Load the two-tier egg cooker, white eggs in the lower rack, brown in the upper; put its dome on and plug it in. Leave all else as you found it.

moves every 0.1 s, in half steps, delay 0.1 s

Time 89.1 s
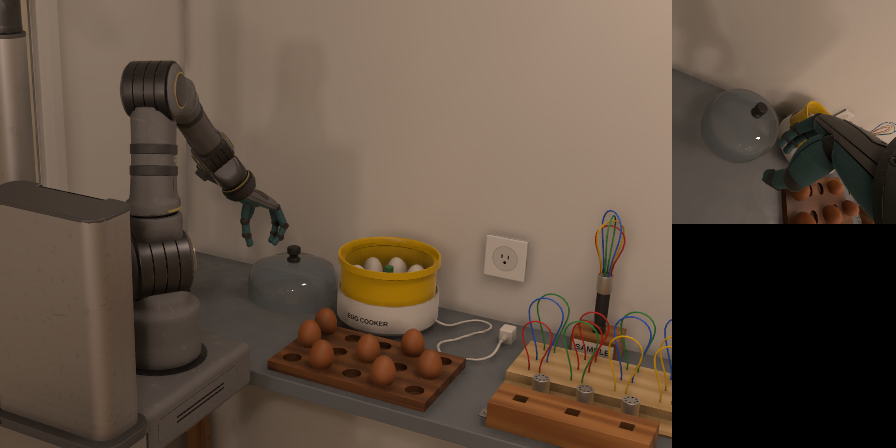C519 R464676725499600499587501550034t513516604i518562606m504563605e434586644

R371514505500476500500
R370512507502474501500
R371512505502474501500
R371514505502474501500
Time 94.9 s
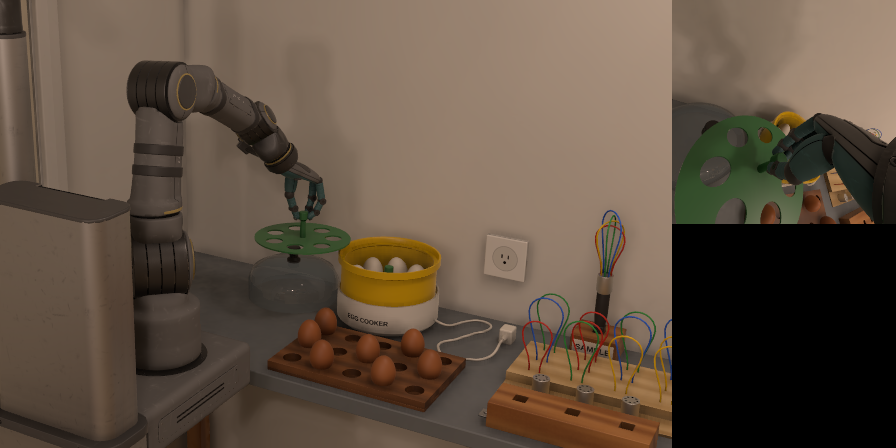C519 R496660725500600500591500542009t513526604i518547606m503549605e438587648

R632470496500518500500
R630474497500520500500
R623492498501518498500
R610514496501516498500
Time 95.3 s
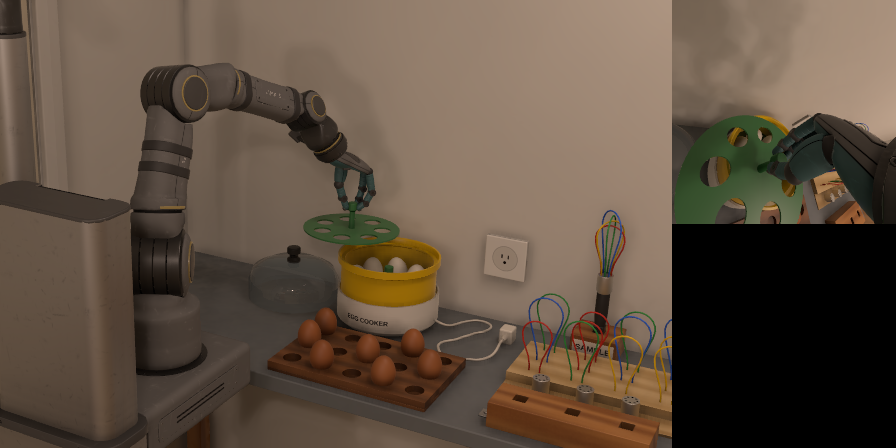C519 R519655725500600500595501531009t513526604i518547606m503549605e444592659

R576538497501512498500
R542550497
R513538500
R503520499
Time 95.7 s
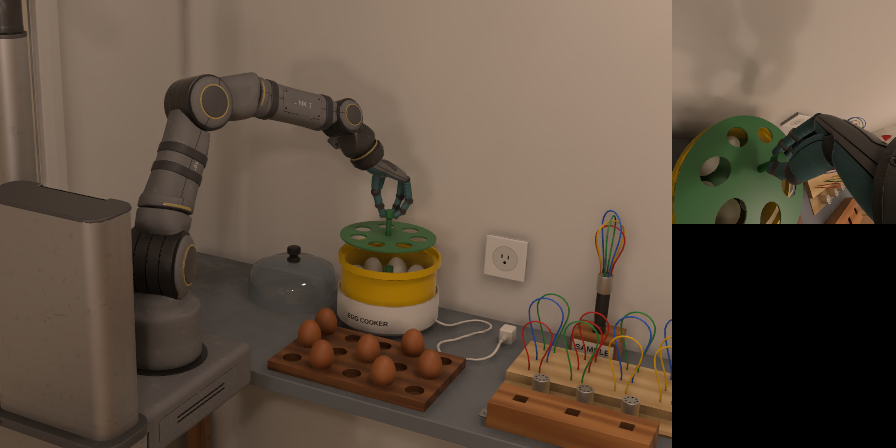C519 R532662724500600500597500525009t513526604i518547606m503549605e449597666

R500504500
hold
hold
hold
hold
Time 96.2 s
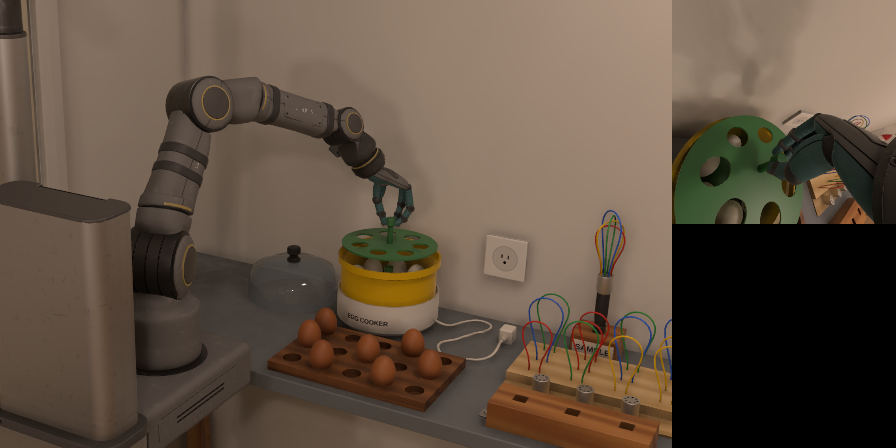C519 R532663724500600500597499525009t513526604i518547606m503549605e449597666

hold
hold
Rt502520492i499485493
R498500499
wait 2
R502498501
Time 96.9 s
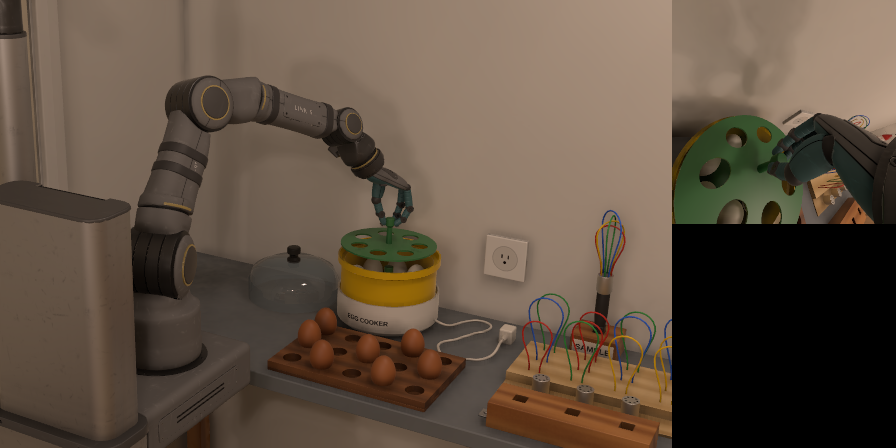C519 R532663724500600500597499525009t512526604i518547605m503549605e449597666

hold
R502502501
R502514501501500498500
R504528502502498496500
R504534502
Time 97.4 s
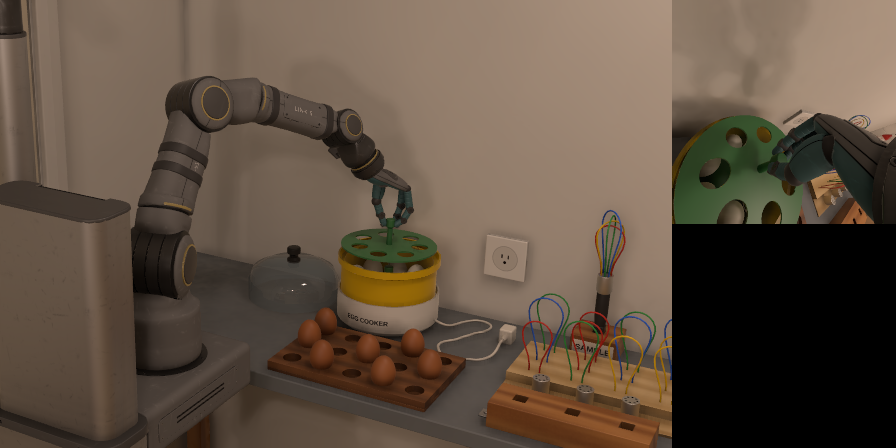C519 R532665725501600501597498525009t512526604i518547605m503549605e449597666

R502532501
R500524500
R500516500t502515495i499489495m501495497
R501510498t501505499i500496499m500498499
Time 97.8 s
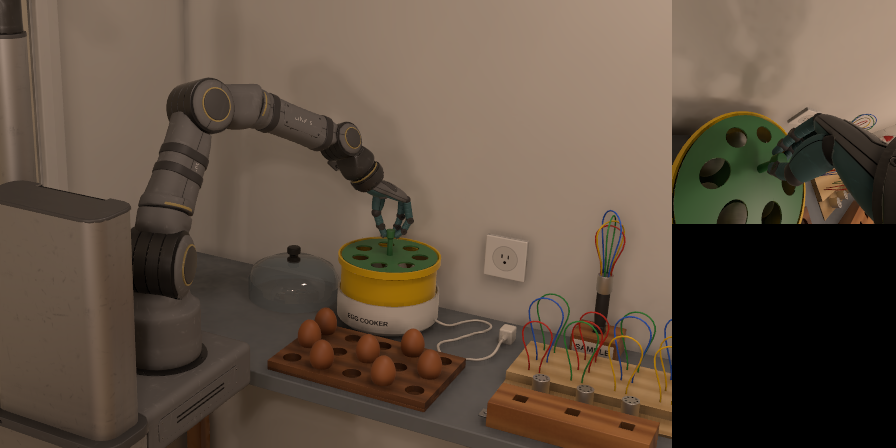C519 R532670725502600501597498526009t512526604i518547605m503549605e449598668

Rt500499500i500501500m500501500
R503502499t500499500i500501500m500501500
Rt500499500i500502500m500502500
R500500500t500498500i500502500m500503500
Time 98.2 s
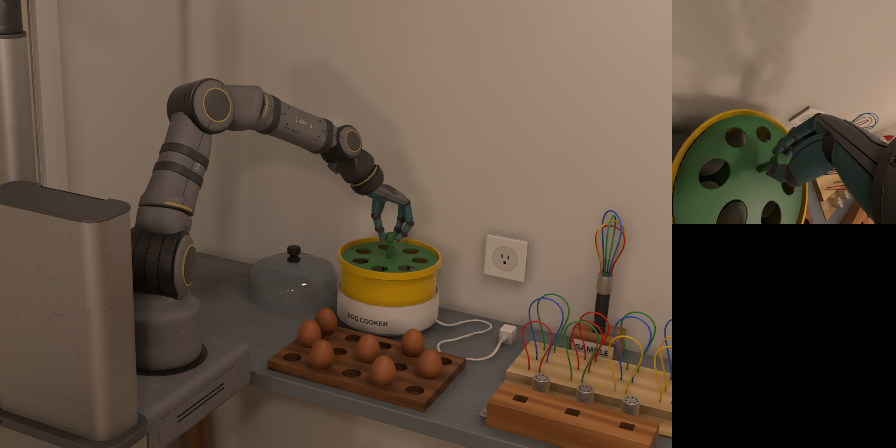C519 R532671725502600501597498526014t512523605i518549606m503551605e449599668

Rt500495500i500507500m500507500
Rt501492500i500511500m500509500
Rt501495500
Rt501498500
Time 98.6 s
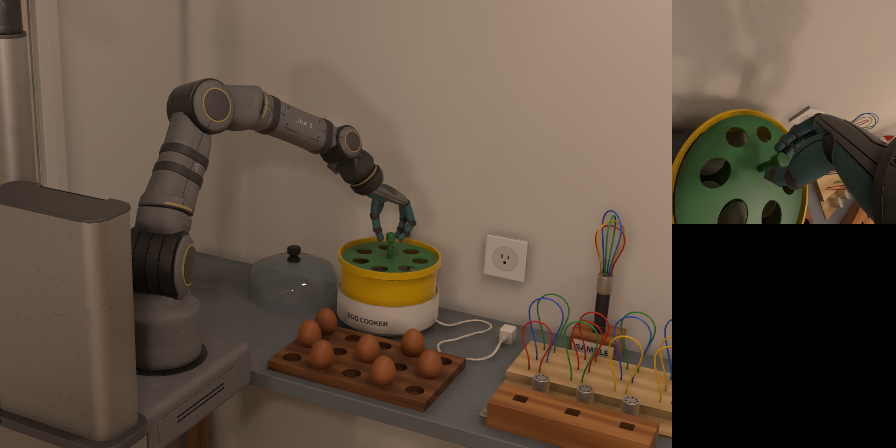C519 R532671725502600501597498526029t513517605i518558606m503559605e449598668

R503498499t500501500
R504480493
R506464480t500499500i499501500m501502500
R510472451500504500500t500494500i499507500m501507500
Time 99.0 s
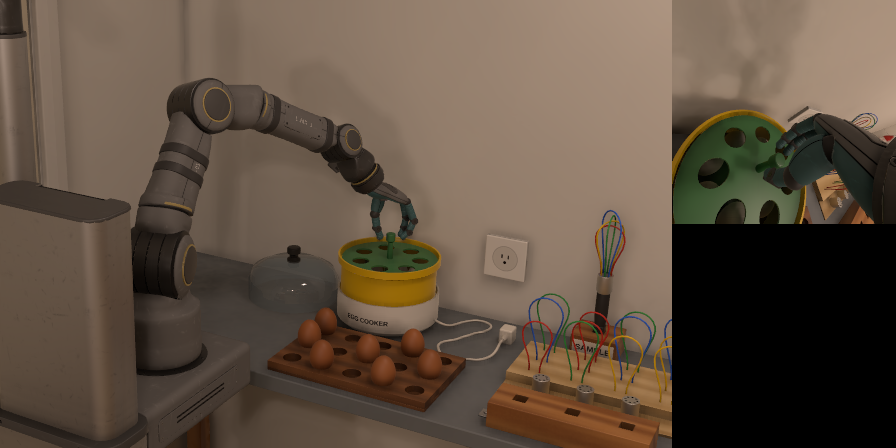C519 R532668724502600501597498526030t513518605i518561606m503561605e449597667

R515498418499508502500t500489500i500511500m500511500
R522524397499512502500
R523536390499512502500
R523540390499510502500m500502500
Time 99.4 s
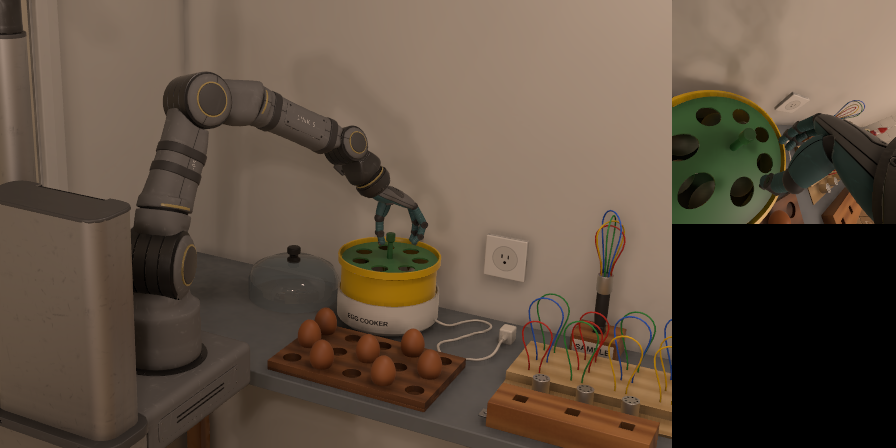C519 R536670708501600501598498520051t513508605i518571606m503571605e449593660

R523542390499510502500
R522542392499510502500
R521546394499510502500
R519560406499508502500
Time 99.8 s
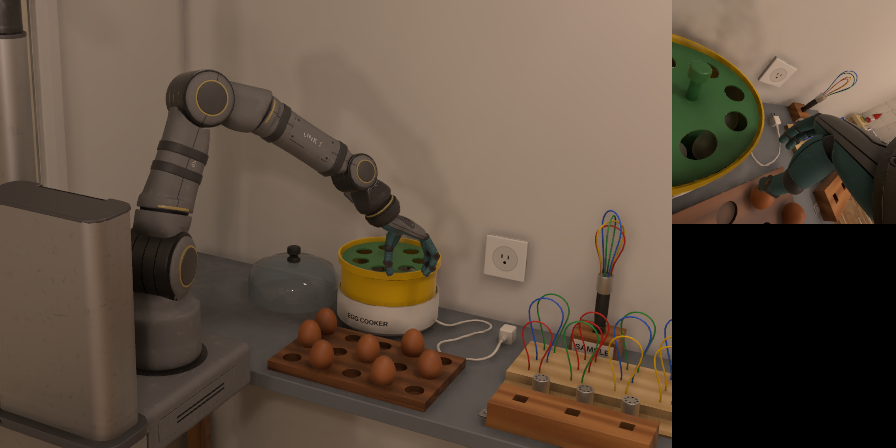C519 R539678688501600500599499514052t513507605i518571606m503571605e451592655

R515574422497506501500
R510576451497504501500
R506566476
R502542492
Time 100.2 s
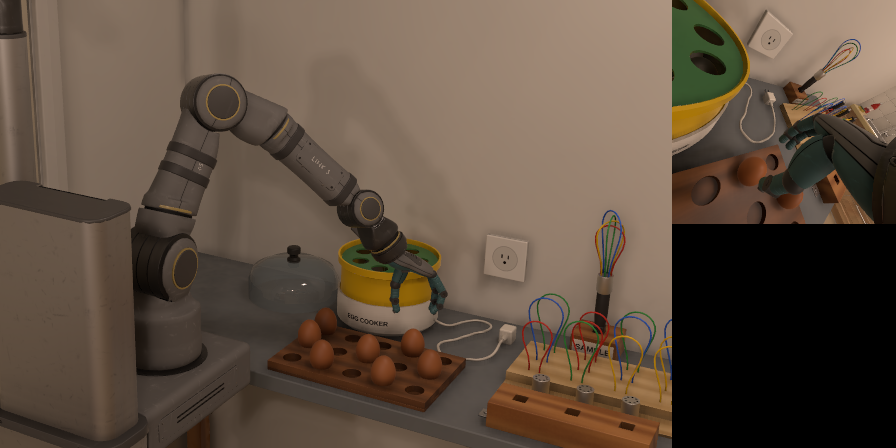C519 R541691677500600499599500511052t513507605i518571606m503571605e457594656

hold
hold
hold
R499524502
R499548502502500501500t500503500i500499500m500497500
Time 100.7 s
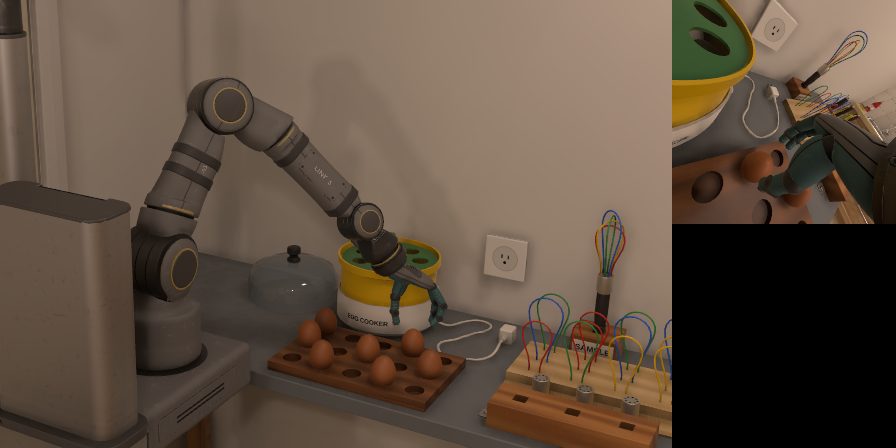C519 R541693677500600499599500511052t513507605i518571606m503571605e459595658

R499566502t500505500i500496500m500495500
R500560500t500505500m500495500
R500540500t500505500i500496500m500495500
R500518500t500504500i500495500m500495500
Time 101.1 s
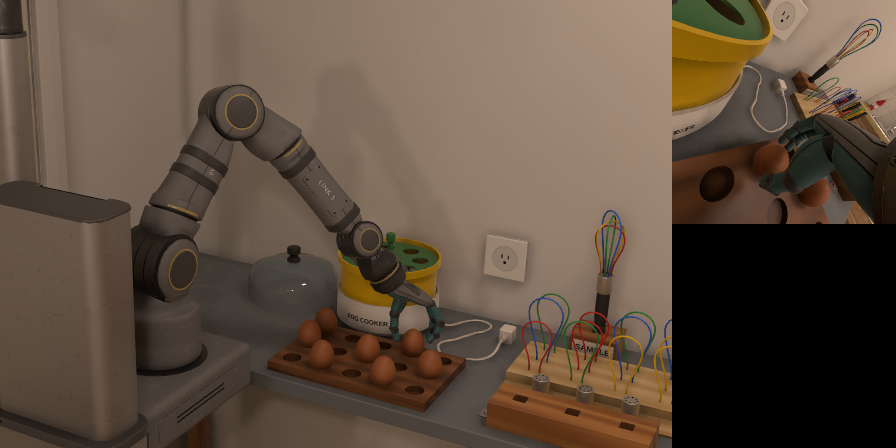C519 R541704677500600500599500511044t513511605i518568606m503567605e464600661

Rt500504500i500494500m500495500
Rt500504500i500494500m500495500
Rt500501500i500498500m500499500
Rt500506499i500496499m500499499
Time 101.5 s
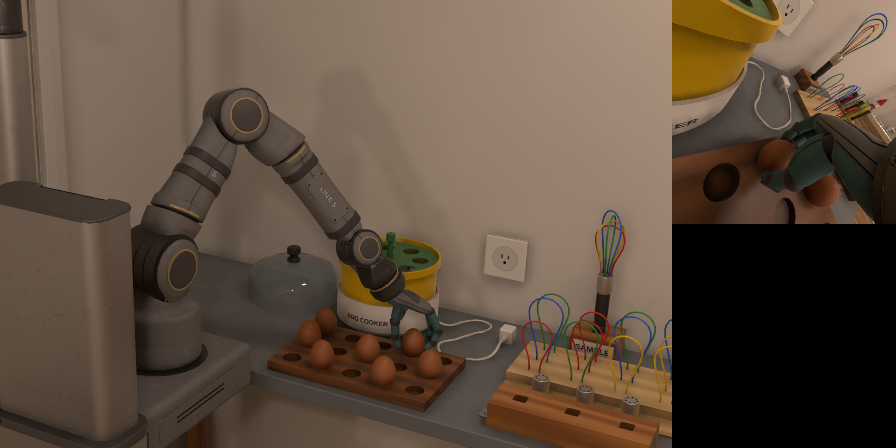C519 R541705677500600500599500511038t513513605i518564606m503563606e464600662

Rt501510498i499493498m500498499
R499496502t501511498m500497499
R499476502t501511498i499491498m500495499
R498450504i500491499
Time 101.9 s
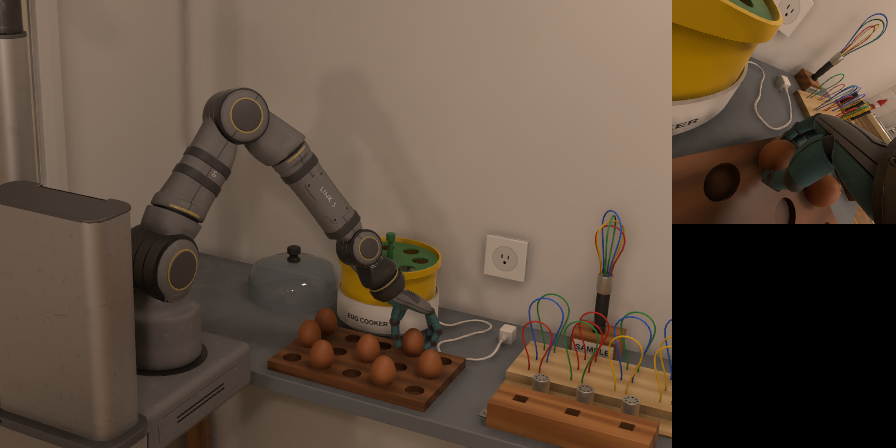C519 R541705678500600500599500511036t513515604i518564605m503563605e463599661

R495420509
R493402519i500492499
R487394534500496500500
R480396548500492500500
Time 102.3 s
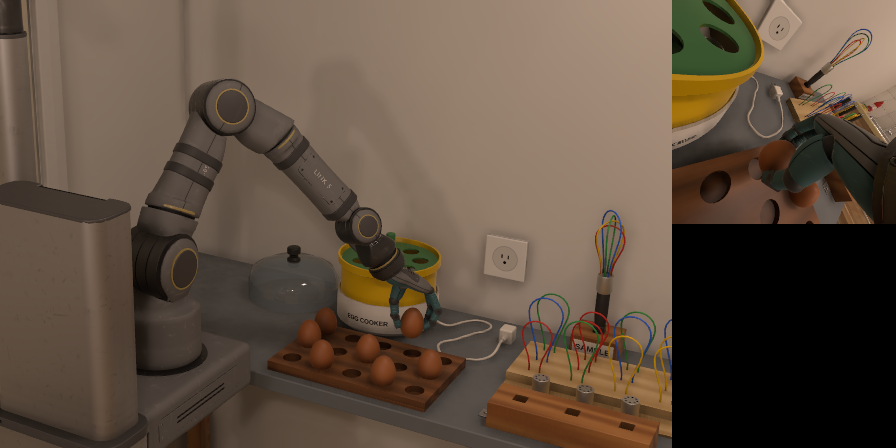C519 R540691680500600500599500511036t513515604i518564605m503562605e455593657

R472406562500482500500
R468416576500476500500
R463428584500472500500
R462436591500472500500
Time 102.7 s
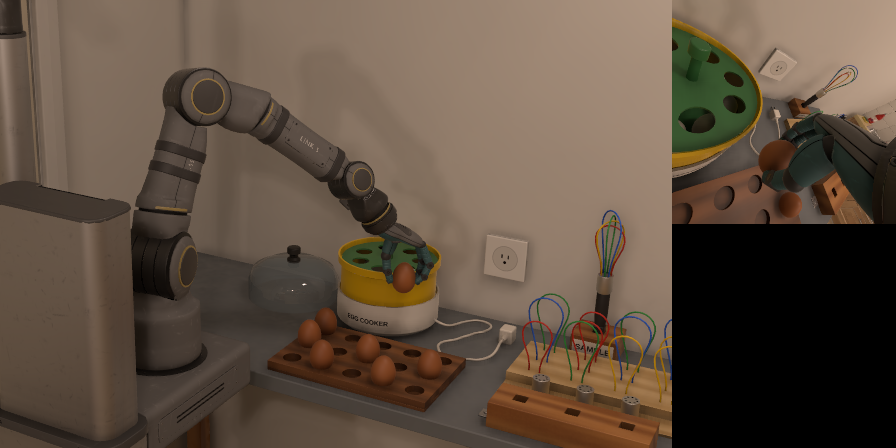C519 R535674691500600500598500522036t513515604i518564605m503562605e448589651

R460440590500474500500
R463448584500476500500
R470472566500482500500
R482500543
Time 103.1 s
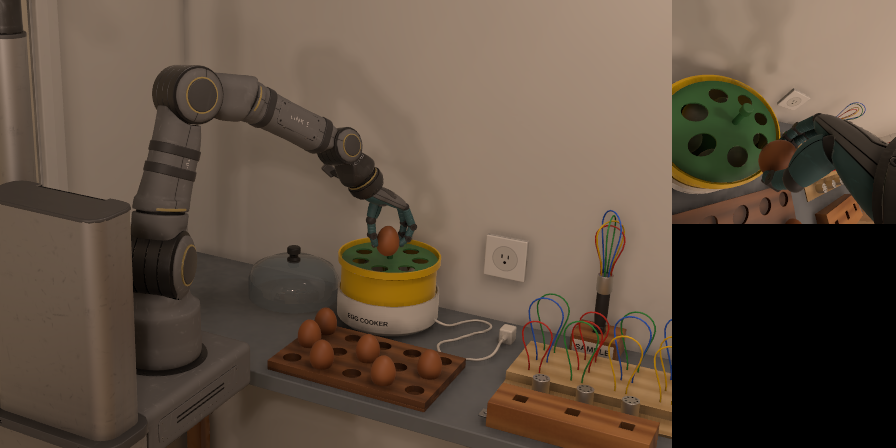C519 R528664707500600500593500537036t513515604i518564605m503562605e446589650

R493512519500496500500
hold
hold
R500500500
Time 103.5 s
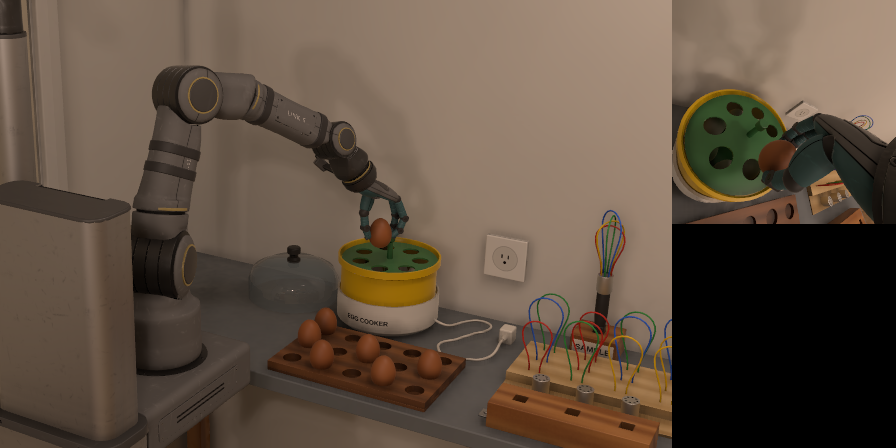C519 R526665710500600500592500540036t513515604i518564605m503562605e446589652

hold
R502504501
R503522499t499511498
R504544497
R503556499
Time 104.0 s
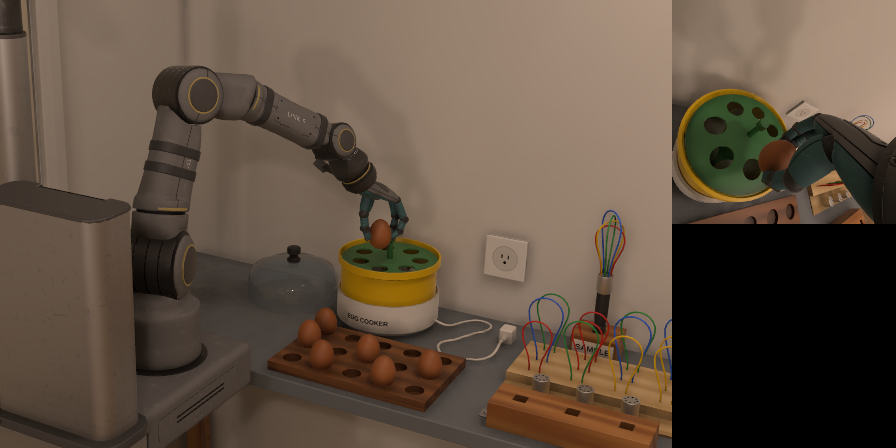C519 R526667710500600500592500540036t513515604i518564605m503562605e447590653

R503554499
R503542499
R501528498t501508499i500494499m501497499
R500514500t500503500i500498500m500499500
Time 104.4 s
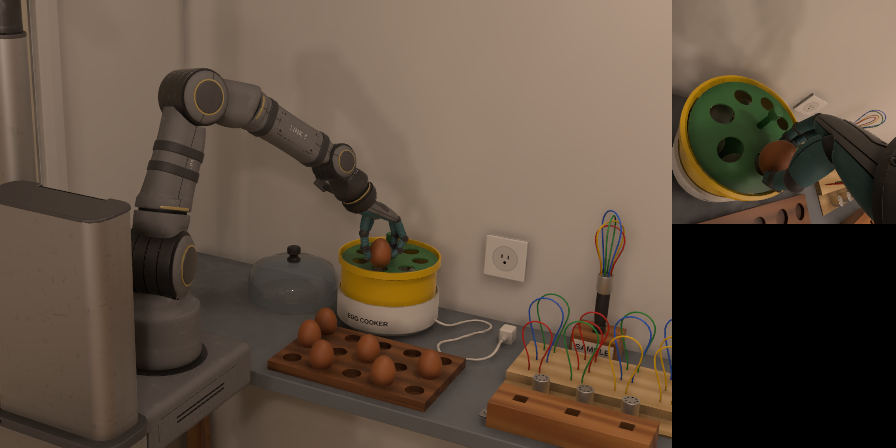C519 R527676710500600500592500540036t512514604i518564605m503562605e448592657

R500506500t500499500i500501500m500501500
Rt500499500i500502500m500501500
R502502501499500502500t500498500i500502500m500502500
Rt500498500i500502500m500503500
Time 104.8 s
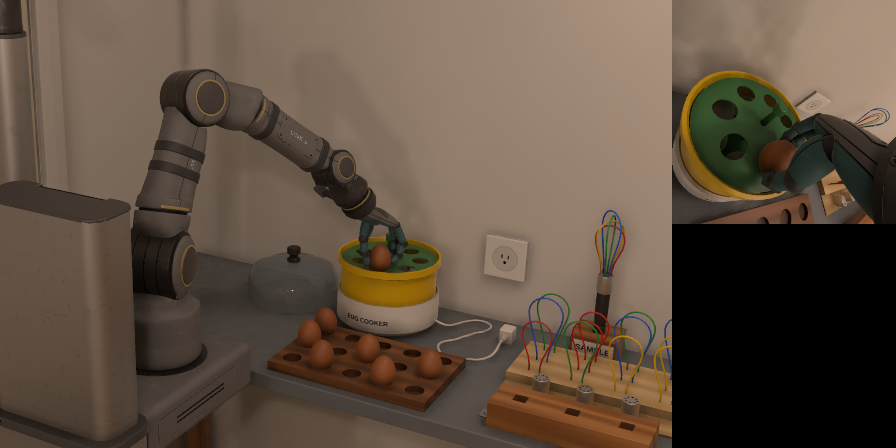C519 R527677710500600500592500540039t512513604i518565606m503564605e448592657

Rt500495500i500505500m500506500
Rt501496500
hold
Rt501499500
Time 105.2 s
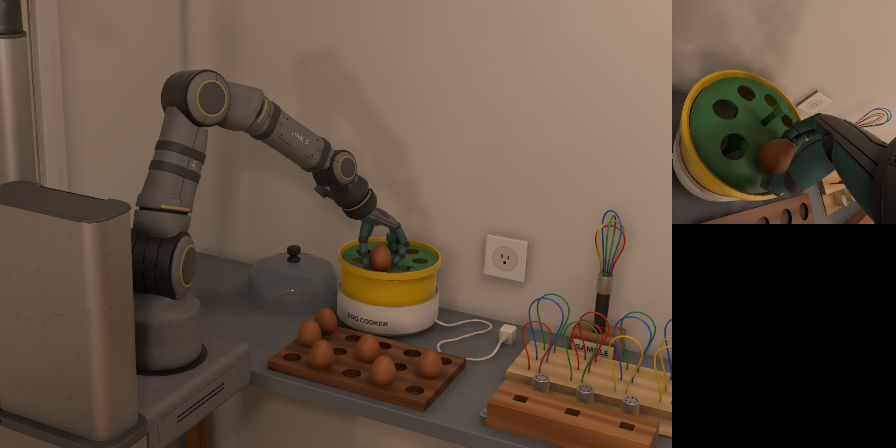C519 R527678710499600500592501540049t512509604i518570606m503569605e449592657

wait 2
R505478491
R510460476500498500500t500499500i499501500m500502500
R522470444500492500500
R532500417500486500500
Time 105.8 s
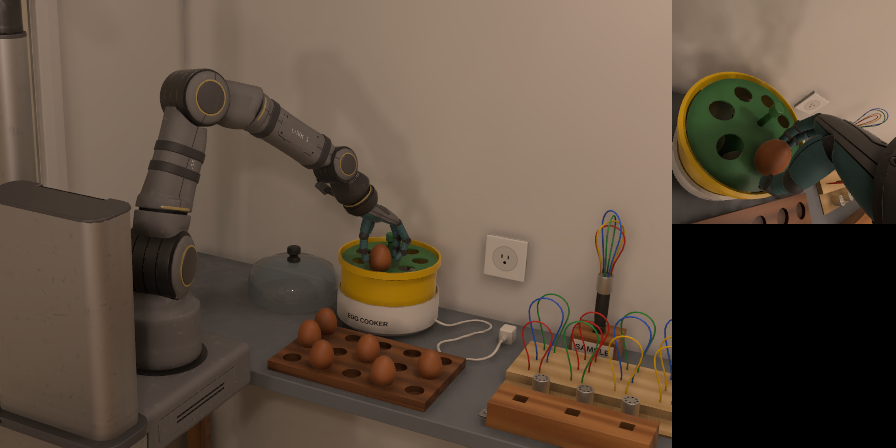C519 R528673708500600500591500541050t513508604i518571606m503571605e449590653

R540526397500482500500
R543536391500482500500
R544538390500482500500
R542540389500482500500
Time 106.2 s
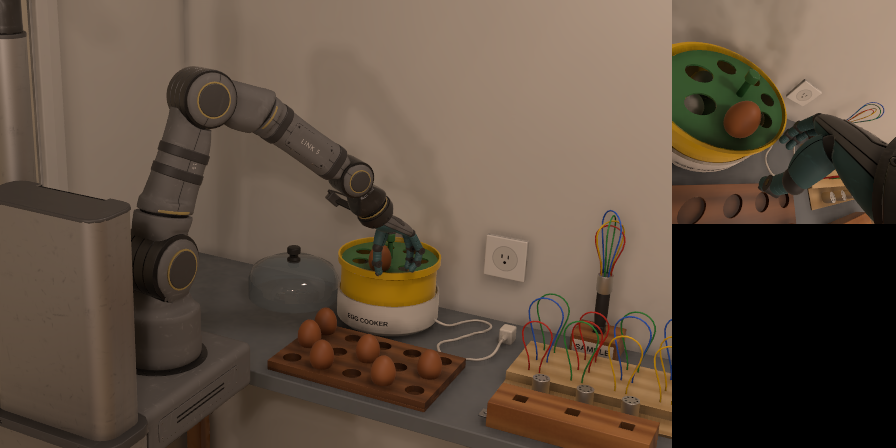C519 R534678690500600500587500550051t513508604i517571606m503572605e455589644

R543540387500482500500
R543542387500482500500
R544540390500482500500
R541542395500482500500e551522459
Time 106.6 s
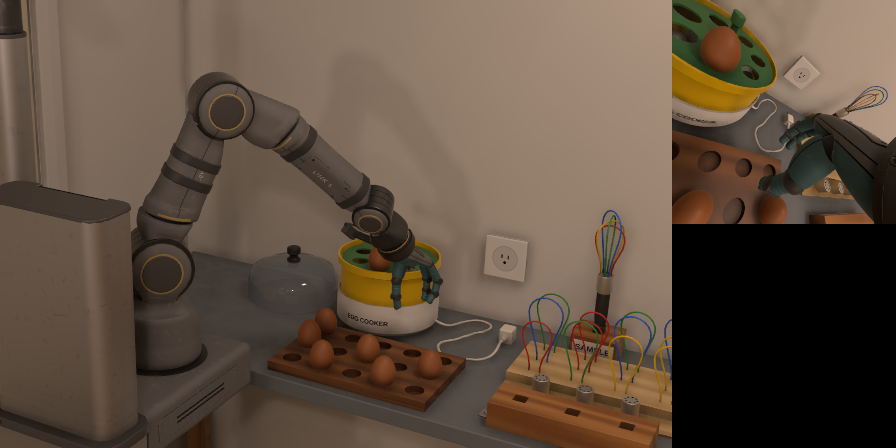C519 R542685670499600500581501559051t513508604i517571606m503572605e464591634

R532542420
R519544449500492500500
R508530480
hold
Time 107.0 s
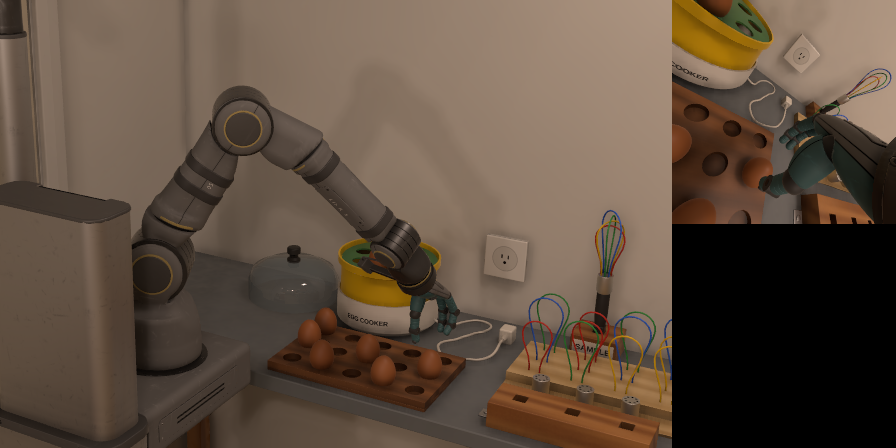C519 R547693657499600500576500565051t513508604i517571606m503572605e471595629

R500504500498500499500
R500500500
hold
R500504500
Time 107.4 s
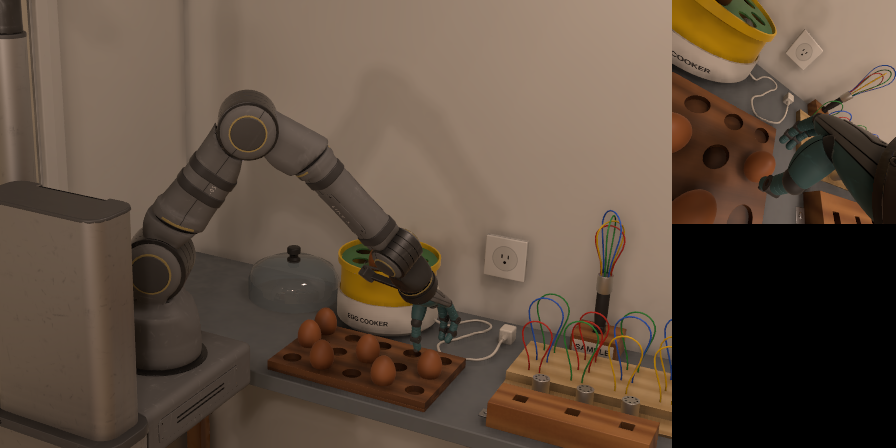C519 R547694657499600500576500565051t513508604i517571606m503572605e471595629

R500524500
R502546501t500503500i500498500m500497500
R502558501501502498500t500506500i500496500m500495500
R502556501
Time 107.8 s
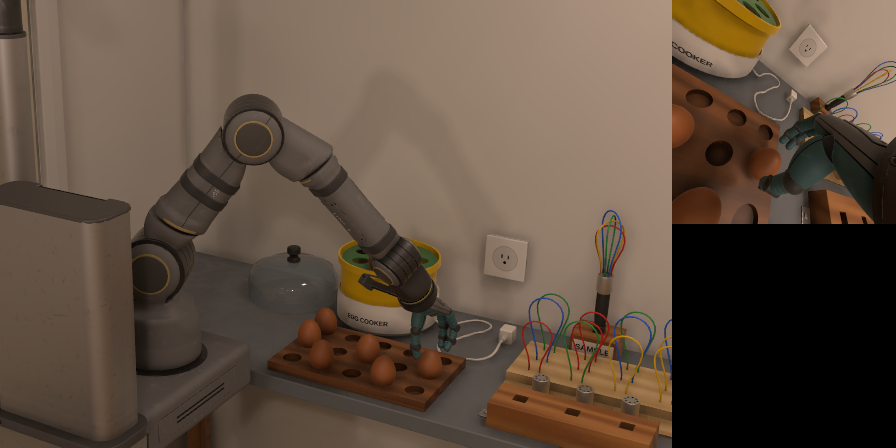C519 R547700657500600500576500565047t513510604i517570606m503569605e475598627

R500538500t500505500i500496500m500495500
Rt500504500i500495500m500495500
Rt500504500i500495500m500495500
Rt500499500i501500500m500495500
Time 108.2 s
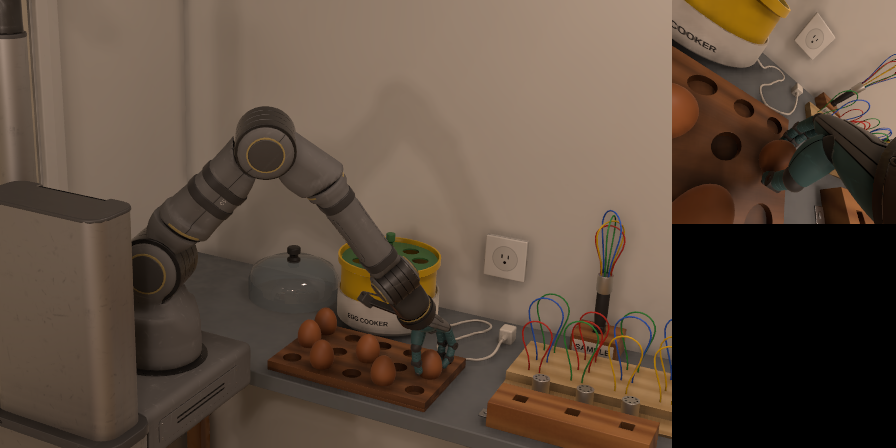C519 R547705657500600500576500565038t513514605i517565606m503564605e478600624

Rt500501500i500498500m500499500
Rt500506499i500496499
Rt501511498i500493499m500498499
R499496502t501512498i500493499
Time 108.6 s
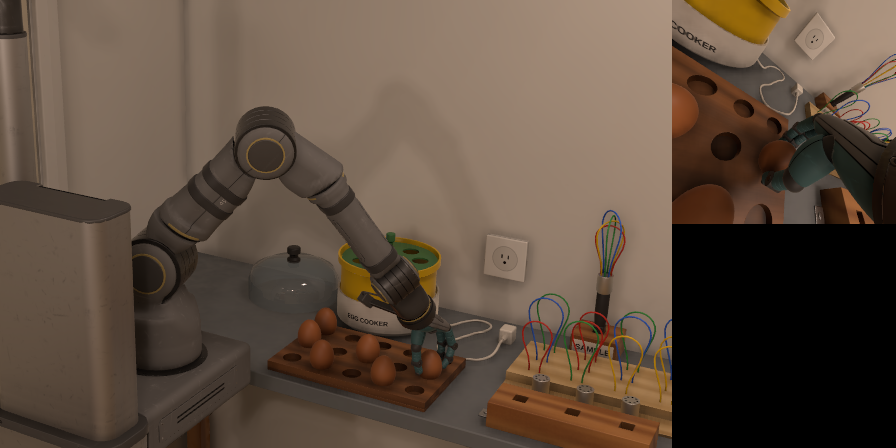C519 R547705657500600500576500565037t513514604i518565605m503563605e478600624

R499474502i500492499m500496499
R499444506
R495412513
R489394526m501496499
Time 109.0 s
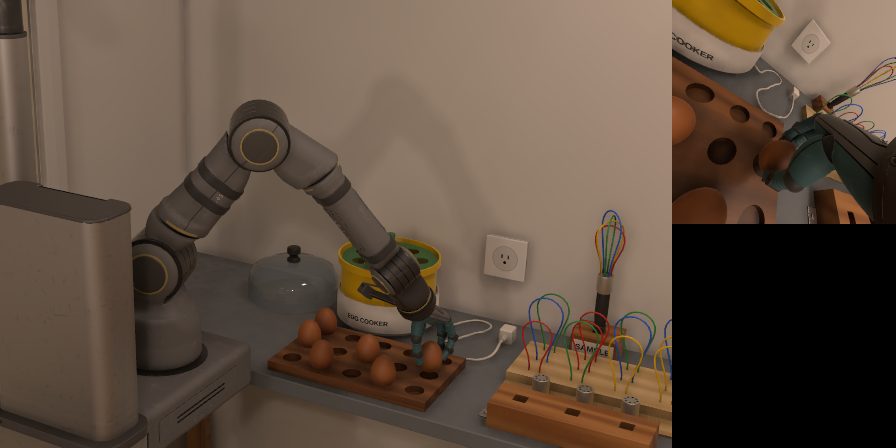C519 R547697657500600500576499565036t513515604i518564605m503563605e473596628

R480390544500496500500
R472398558500492500500
R470418566500480500500
R469436569500468500500
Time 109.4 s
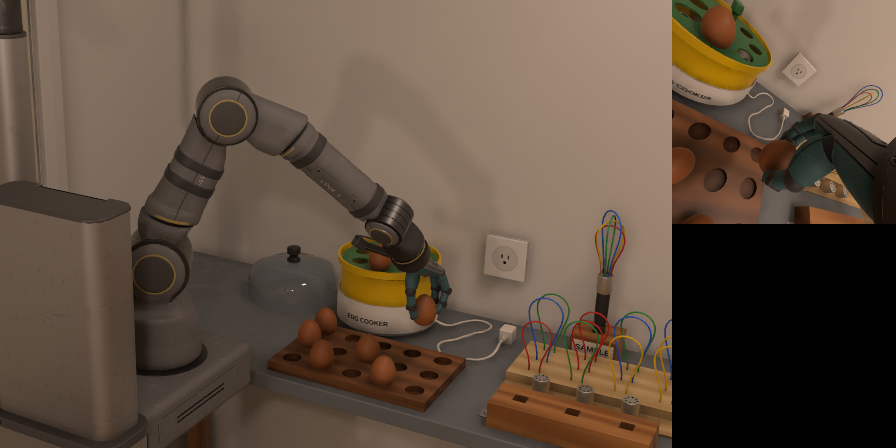C519 R542679666501600500573499568036t513515604i518564605m504563605e461589633

R466450579499460502500
R458456593499458502500
R453460604500460500500
R450462609500460500500
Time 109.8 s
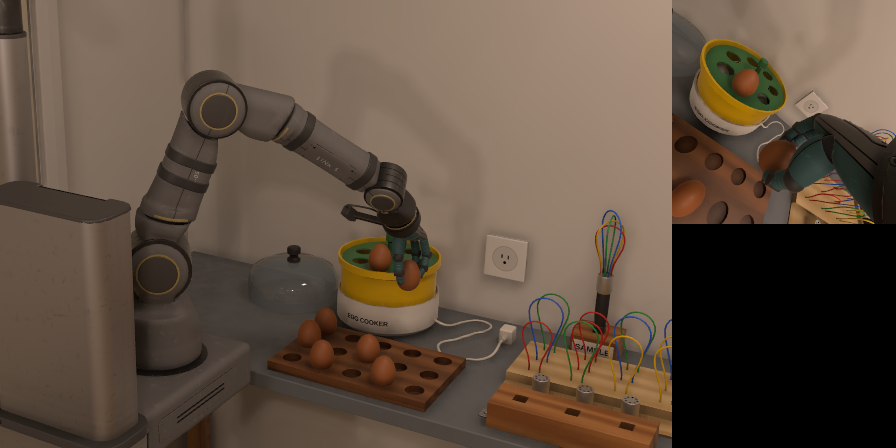C519 R535670682500600500554500584036t513515604i518564605m504563605e458588635

R450462609500462500500
R449464611500462500500
R449464611500462500500
R450464609502462501500
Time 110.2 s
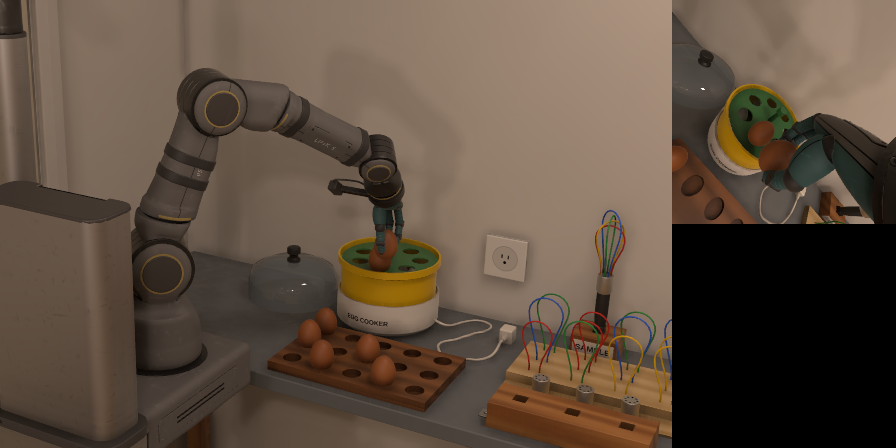C519 R526664702501600499532500595036t513515604i518564605m504563605e457589639

R455474600502464501500
R462488586500468500500
R473514560500478500500
R486532536
